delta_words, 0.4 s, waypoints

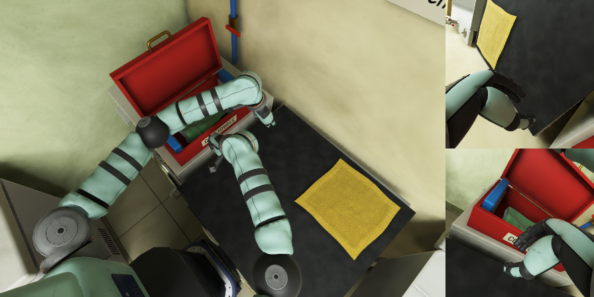R -69 688 320, -13 99 -6, -45 -1 89, 30, tips 13 18 105, 18 60 105, 4 61 105. L 93 688 449, 1 86 51, -71 -36 61, 30, tips 13 -18 104, 18 -61 105, 3 -61 105. Base. Camera 1693, -6 90 43, 100 7 0

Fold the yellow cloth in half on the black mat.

R left 1 down 1 away 1 tipaway 0 close 1t500499500m500500500 L left 1 down 1 away 2 tipaway 0 open 1t500500500i500499500m500500500 B500467499
